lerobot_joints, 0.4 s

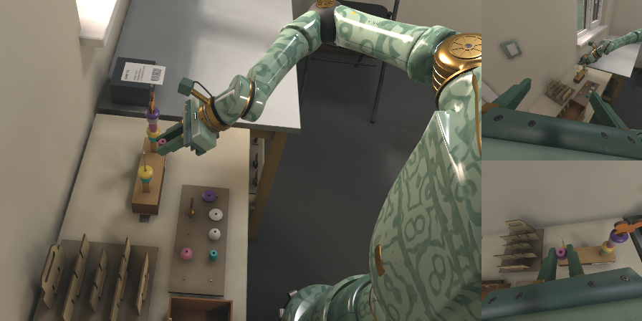R joints 74 49 -82 110 49 -71 -94, 593 -205 223, 74 9 -67, 13 -99 1, 19. L joints -2 63 47 137 -92 77 -52, 375 286 487, 63 -70 -34, -78 -53 -34, 110. Torso joints 336. Camera 497 376 953, -7 -61 -79, -99 -4 12
{"right_j1.pos": 73.7, "right_j2.pos": 49.2, "right_j3.pos": -81.9, "right_j4.pos": 109.9, "right_j5.pos": 49.3, "right_j6.pos": -71.3, "right_j7.pos": -94.4, "right_grip.pos": 18, "left_j1.pos": -1.5, "left_j2.pos": 63.2, "left_j3.pos": 47.5, "left_j4.pos": 137.0, "left_j5.pos": -91.8, "left_j6.pos": 76.9, "left_j7.pos": -51.8, "left_grip.pos": 100, "t1.pos": 336.5}

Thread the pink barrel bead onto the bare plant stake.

{"right_j1.pos": 75.1, "right_j2.pos": 47.9, "right_j3.pos": -81.5, "right_j4.pos": 107.2, "right_j5.pos": 50.9, "right_j6.pos": -70.8, "right_j7.pos": -96.2, "right_grip.pos": 12, "left_j1.pos": -1.5, "left_j2.pos": 63.2, "left_j3.pos": 47.4, "left_j4.pos": 137.0, "left_j5.pos": -91.7, "left_j6.pos": 76.9, "left_j7.pos": -51.8, "left_grip.pos": 100, "t1.pos": 336.5}
